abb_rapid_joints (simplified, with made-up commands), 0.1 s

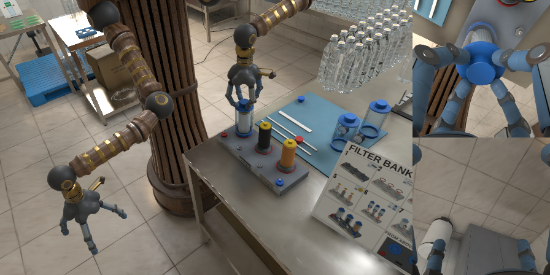R joints -16 58 89 88 -57 -90 -62, 625 -553 -7, 0 0 -100, 99 -17 0, 195, tips 0 -110 179, 109 0 179, 0 109 179, -109 0 179. L joints 51 97 -99 130 89 -79 -105, 515 170 221, 0 0 -100, 100 -8 0, 49, tips 0 35 178, 35 0 179, 1 -34 179, -35 0 179. Torso joints 441. Base. Camera 1322 -325 924, -68 26 -69, 43 90 -8
T_ROB_R: MoveAbsJ [-16.5,57.8,89.0,88.4,-57.3,-89.9,-61.7], v10, fine, tool0;
T_ROB_R: g_MoveTo 195.4;
T_ROB_R: Set_thumb [0.0,-109.6,178.9];
T_ROB_R: Set_index [109.4,0.0,179.0];
T_ROB_R: Set_middle [0.0,109.4,179.0];
T_ROB_R: Set_ring [-109.4,0.0,179.0];
T_ROB_L: MoveAbsJ [50.7,96.8,-98.7,130.5,89.3,-79.0,-105.3], v10, fine, tool0;
T_ROB_L: g_MoveTo 49.4;
T_ROB_L: Set_thumb [0.0,34.6,178.3];
T_ROB_L: Set_index [35.2,0.1,179.5];
T_ROB_L: Set_middle [0.6,-34.4,179.1];
T_ROB_L: Set_ring [-35.0,0.0,179.5];
Set_torso [440.5];
Set_base [0.0,0.0,0.0];

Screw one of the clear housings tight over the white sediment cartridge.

T_ROB_L: MoveAbsJ [50.7,97.1,-98.8,130.6,89.3,-79.0,-82.0], v20, fine, tool0;
T_ROB_L: g_MoveTo 49.2;
T_ROB_L: Set_thumb [0.0,34.7,178.3];
T_ROB_L: Set_index [35.8,0.3,179.6];
T_ROB_L: Set_middle [0.5,-34.5,179.1];
T_ROB_L: Set_ring [-35.2,0.0,179.5];
